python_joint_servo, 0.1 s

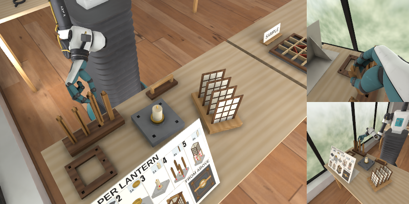R joints 16 10 114 -25 -85 95, 519 -371 235, 70 5 -71, 7 -100 0, 15, tips 15 30 124, 24 60 125, 7 61 125, -10 40 59, -21 40 53. Torso joints 368. Base. Camera 1049 -518 833, -47 39 -79, 67 74 -3
arm.servo_j([0.275, 0.182, 1.993, -0.442, -1.489, 1.656])
arm.gripper.move(0.015)
arm.move_thumb(0.015, 0.030, 0.124)
arm.move_index(0.024, 0.060, 0.125)
arm.move_middle(0.007, 0.061, 0.125)
arm.move_ring(-0.010, 0.040, 0.059)
arm.move_little(-0.021, 0.040, 0.053)
torso.move(0.368)
base.move(0.000, 0.000, 0.000)

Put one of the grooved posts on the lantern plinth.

arm.servo_j([0.286, 0.258, 2.009, -0.247, -1.442, 1.558])
arm.gripper.move(0.000)
arm.move_thumb(0.017, 0.046, 0.119)
arm.move_index(0.023, 0.054, 0.123)
arm.move_middle(0.006, 0.054, 0.122)
arm.move_ring(-0.010, 0.041, 0.057)
arm.move_little(-0.021, 0.041, 0.052)
